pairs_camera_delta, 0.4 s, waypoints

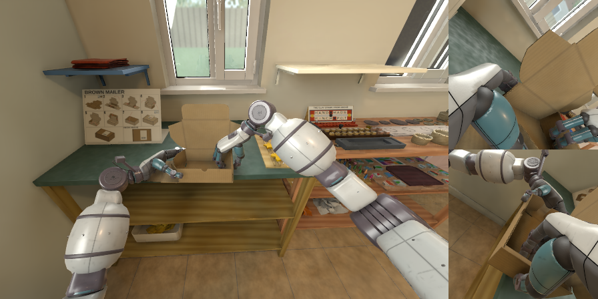R 21 69 646, 2 81 58, -100 2 0, 25, tips 21 35 152, 30 81 154, 6 81 153. L -167 54 654, 99 11 8, 1 53 -85, 119, tips 22 23 146, 30 -138 148, 6 -137 150. Base. Head -3 33. Camera 444, 0 -84 -54

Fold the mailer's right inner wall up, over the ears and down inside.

R: position x=+3 y=+3 z=+1 rotation rx=+0.0 ry=-0.3 rz=+0.4 grip=-21 thumb thumb_x=+3 thumb_y=+21 thumb_z=-5 index index_x=+0 index_y=-12 index_z=-3 middle middle_x=+0 middle_y=-7 middle_z=-1 | L: position x=+2 y=+1 z=+1 rotation rx=-0.5 ry=+0.0 rz=+0.3 thumb thumb_x=+0 thumb_y=-7 thumb_z=+2 index index_x=-1 index_y=+9 index_z=+3 middle middle_x=+0 middle_y=+8 middle_z=+2 | base forward=+0 left=+0 turn_left=+0.0 | head pan=+0.1 tilt=+0.2
